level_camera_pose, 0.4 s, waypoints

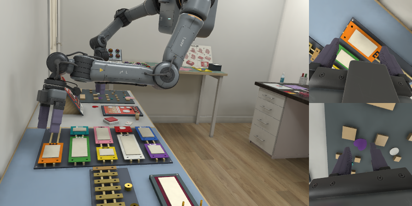R -286 406 1576, 0 100 0, -61 0 79, 43. L -313 349 830, -5 95 -32, -65 21 73, 94. Base. Camera 1276, 3 27 96, 100 -10 0
R428602644500600500439500579043 L422587458495595468435521573094 B500500500

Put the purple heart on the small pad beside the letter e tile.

R428610644499600500439500579043 L422587457
